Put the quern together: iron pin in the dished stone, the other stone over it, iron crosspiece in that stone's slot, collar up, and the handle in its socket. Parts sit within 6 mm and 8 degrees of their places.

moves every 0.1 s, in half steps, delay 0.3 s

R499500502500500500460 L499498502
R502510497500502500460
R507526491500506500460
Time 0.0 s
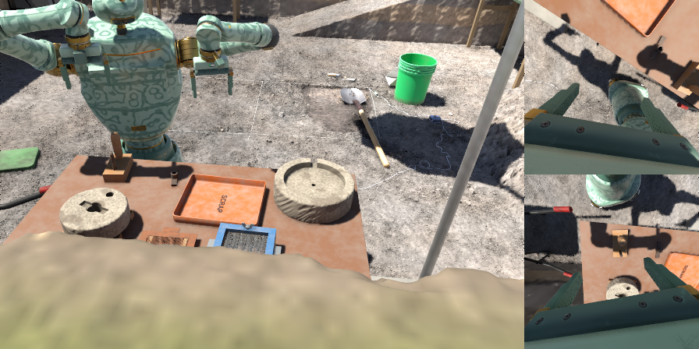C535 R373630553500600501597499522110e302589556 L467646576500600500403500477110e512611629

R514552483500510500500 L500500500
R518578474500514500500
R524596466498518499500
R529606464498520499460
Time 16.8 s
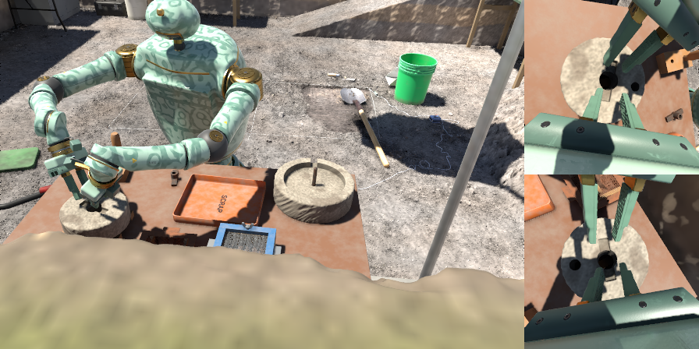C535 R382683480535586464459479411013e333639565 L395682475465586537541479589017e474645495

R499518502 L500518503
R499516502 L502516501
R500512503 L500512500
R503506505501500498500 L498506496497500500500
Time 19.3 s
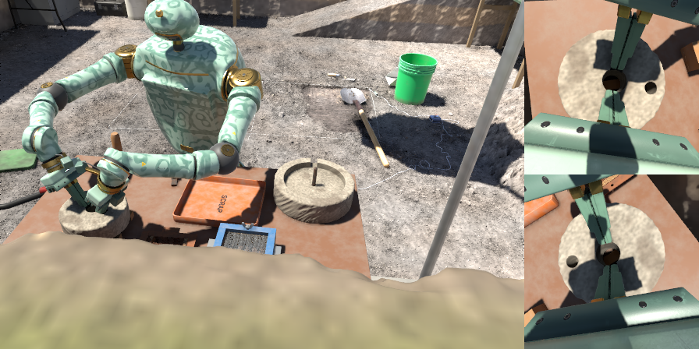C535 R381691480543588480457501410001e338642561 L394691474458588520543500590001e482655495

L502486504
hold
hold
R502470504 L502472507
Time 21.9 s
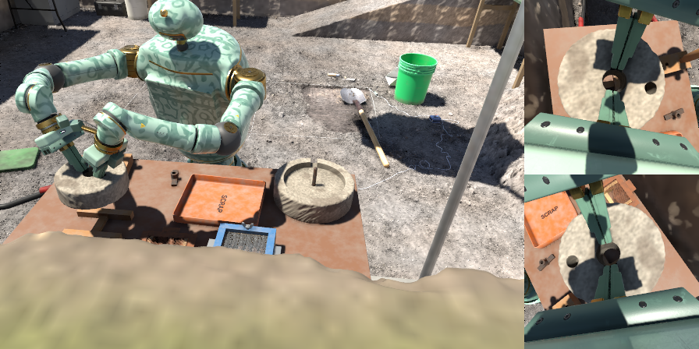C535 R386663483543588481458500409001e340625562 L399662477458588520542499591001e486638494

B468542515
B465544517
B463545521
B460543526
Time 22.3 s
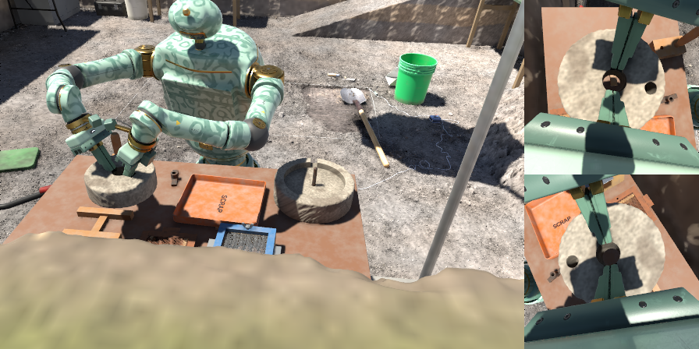C535 R407663485544588483463500407001e358626561 L420662480457589518537499593001e506638501

B458542529
B457543529
B457544528
B457544527
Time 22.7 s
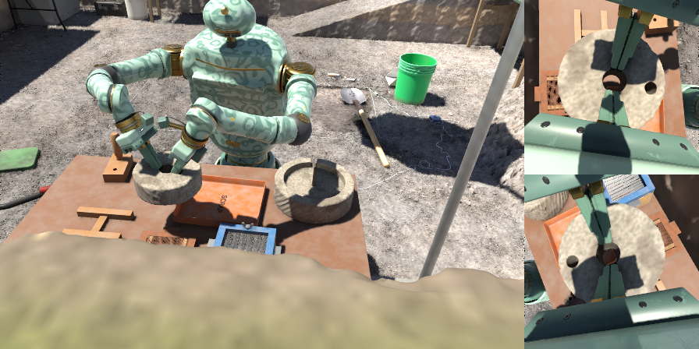C535 R440662489544588485468500405001e386625562 L453662484456588515532499595001e538638510

B458544527
B459544526
B461543524
B464541523
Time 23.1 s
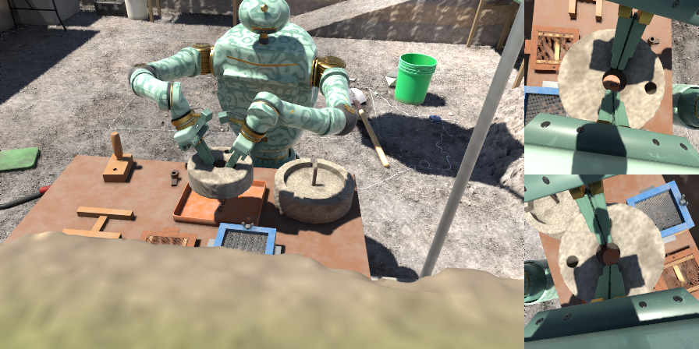C535 R476662496545588489476500403001e417626565 L490662493455588512524499597001e572638525

R498484506498502499500 B467538521
B469535519
B472531517
R498482506 B477526515
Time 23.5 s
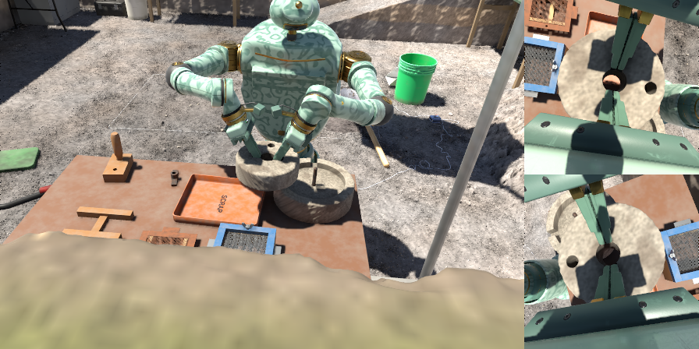C535 R510662505546588492483500401001e445626570 L523662503454588508517500599001e603638541

B481521512
L498486506 B485517509
B490512506
B495507504
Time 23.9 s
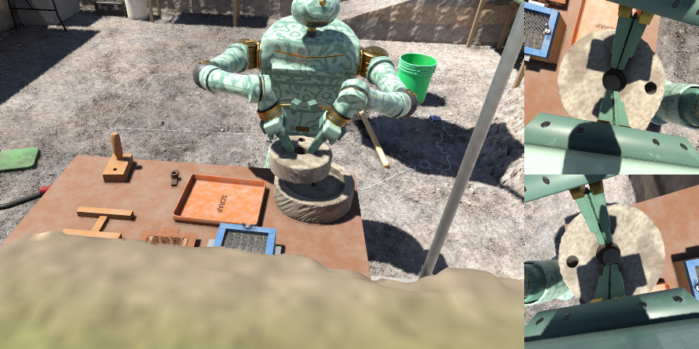C535 R533662514546588494488500401001e464626574 L547662512454588506512500599001e624638554

hold
hold
hold
hold
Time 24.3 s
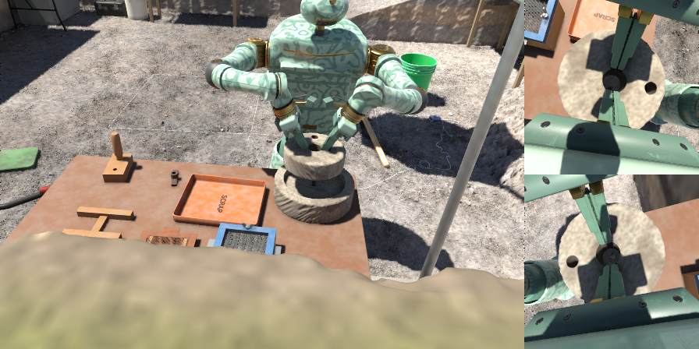C535 R542662517547588495490500401001e472626576 L556662516454588505510500599001e632638560

hold
hold
hold
R499494507500500500500 L499494507500500500500
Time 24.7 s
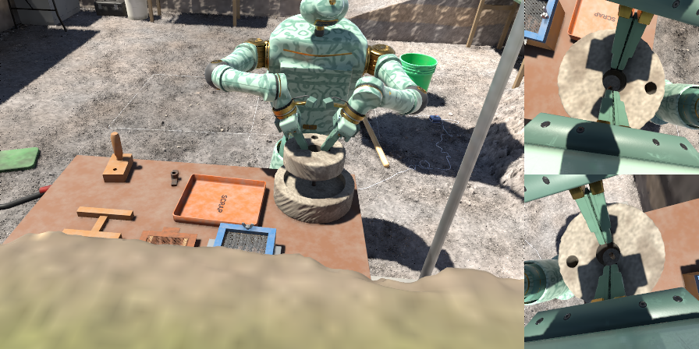C535 R542662517547588495490500401001e472626576 L556662516454589505510500599001e632638560

hold
hold
hold
hold
hold
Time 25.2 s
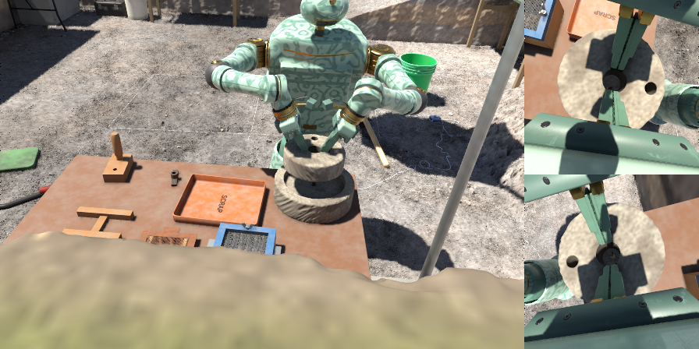C535 R542664517547588496490500401001e472626576 L556664516454589505510499600001e632638560

hold
R502484507 L502484507
hold
R502484507 L502484507
R505494507 L505494507
R511508506 L511508506
R513528506 L513526506
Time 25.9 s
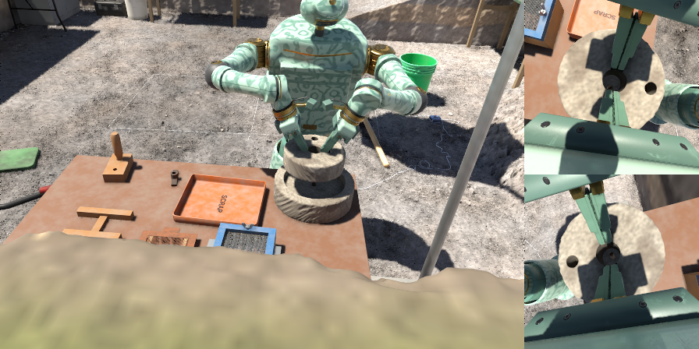C535 R542664517547588495490500401001e472626576 L556664516454589505510499600001e632638560

R512540504 L512540504
R506548505 L505546507
R501544506 L501544506
R499530507 L499530507
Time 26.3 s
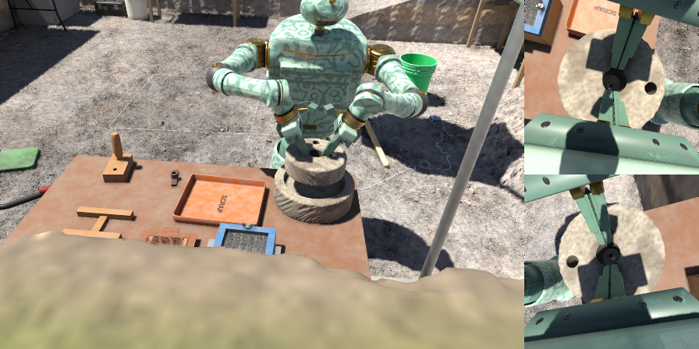C535 R544668517547588495490500401001e473629576 L558668516454589505510499600001e634641560

R499516507 L499516507
R501506508 L501506508
R499504507 L499502507
R501496506 L499496507
